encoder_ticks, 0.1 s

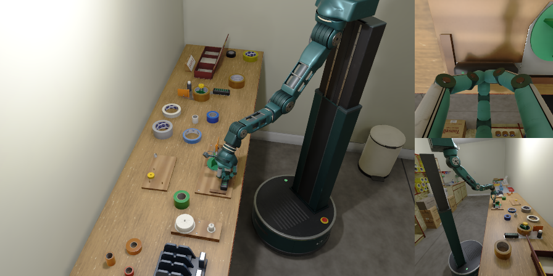R joints -8 34 55 10 -49 164, 620 94 55, 2 0 -100, -94 -34 -2, 0, tips 0 -6 149, 6 4 150, -6 4 150. Torso joints 811. Base. Camera 1256 1050 1290, -37 -66 -66, -87 49 1
1953,2431,2679,2161,1488,3920,0,0,-6,149,6,4,150,-6,4,150,811,0,0,2048

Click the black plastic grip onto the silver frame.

1953,2430,2673,2159,1483,3920,22,0,14,136,-20,-11,128,21,-11,128,810,0,0,2048
